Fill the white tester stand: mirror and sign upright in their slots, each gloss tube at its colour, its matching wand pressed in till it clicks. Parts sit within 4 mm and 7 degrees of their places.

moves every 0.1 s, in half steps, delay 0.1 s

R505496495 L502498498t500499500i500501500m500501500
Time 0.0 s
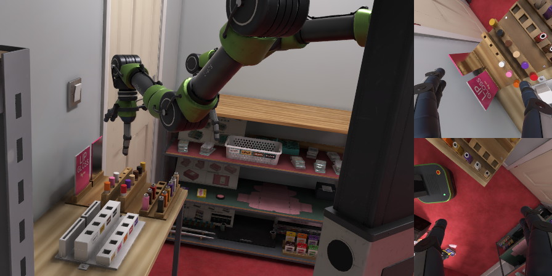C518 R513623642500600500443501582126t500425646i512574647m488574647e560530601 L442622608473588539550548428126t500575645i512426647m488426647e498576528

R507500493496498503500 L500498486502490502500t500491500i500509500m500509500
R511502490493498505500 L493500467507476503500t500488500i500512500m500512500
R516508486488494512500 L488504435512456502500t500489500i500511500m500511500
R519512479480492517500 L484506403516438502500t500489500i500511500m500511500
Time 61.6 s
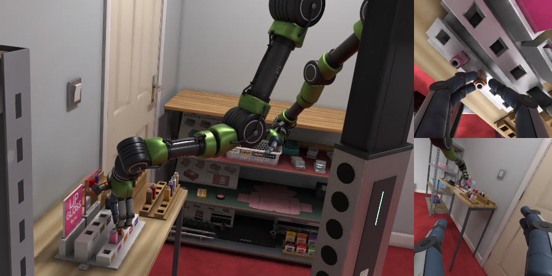C518 R571650712423499436443457570126t500425646i512574647m488574647e626573716 L458664539500600498444502583021t500519645i512481646m488481646e540595570

hold
L502496500
L502480500
L502458502
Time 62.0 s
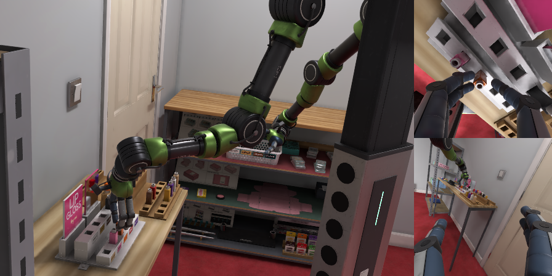C518 R571650712423499436443457570126t500425646i512574647m488574647e626573716 L458664539500600498444502583028t500523646i512478646m488478646e540595570

L507442519
L514436542
L521448574
L526466597
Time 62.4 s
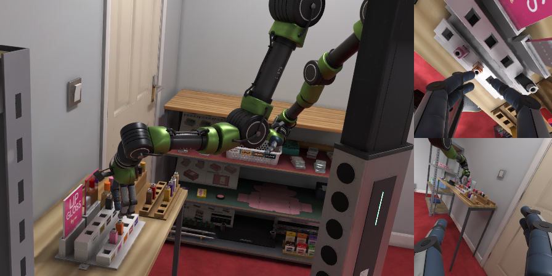C518 R571650712423499436443457570126t500425646i512574647m488574647e626573716 L459654543500600498444502583028t500523646i512477646m488478646e543596572

L528484611
L531492615502498500500
L531494615
L531496615504500501500
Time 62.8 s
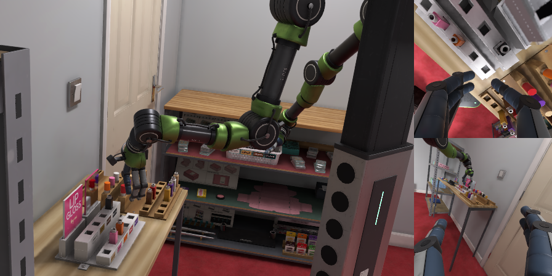C518 R571650712423499436443457570126t500425646i512574647m488574647e626573716 L464651563500600498443502582028t500523646i512477646m488478646e552600581

L529498613
L529500613502500502500
L528506607
L526514595
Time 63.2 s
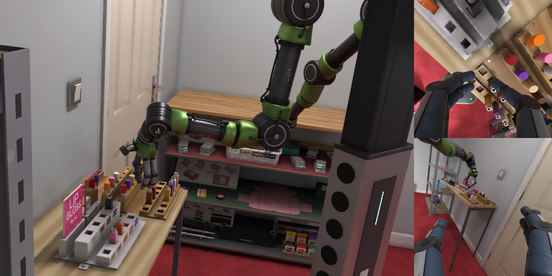C518 R571650712423499436443457570126t500425646i512574647m488574647e626573716 L468651584500600499443501582028t500523646i512477646m488478646e562601586

L518526566
L511534537
L506530513
L502518502
